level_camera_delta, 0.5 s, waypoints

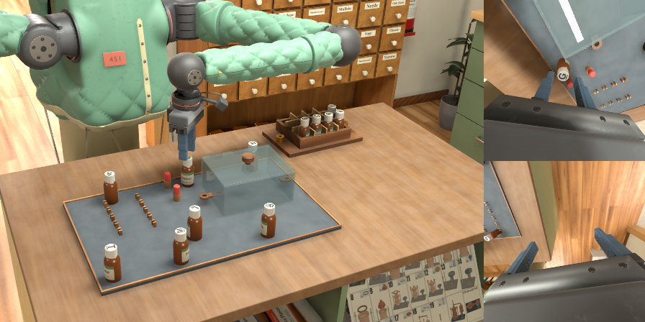R -578 577 1053, 0 100 0, -83 0 -56, 110. L -109 752 1355, 0 100 -1, -30 -1 -95, 40. Base. Camera 861, 2 50 87, 100 -4 0

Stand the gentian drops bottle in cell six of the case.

R500500500500500500500 L500523502499500499500 B500500500
